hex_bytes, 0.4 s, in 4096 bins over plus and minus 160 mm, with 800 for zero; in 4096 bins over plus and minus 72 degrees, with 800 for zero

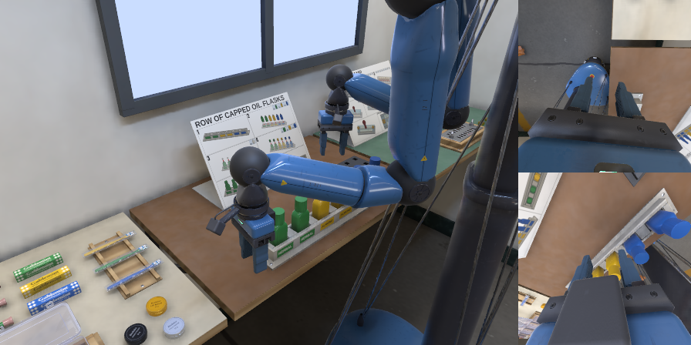R 213 529 1069, -2 100 -2, 100 3 5, 50. L -24 562 624, 0 100 0, -51 0 86, 43. Base. Camera 710, -1 49 87, 100 2 0

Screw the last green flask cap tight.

9508F68147E580C7467898008008008008008008B6800800800
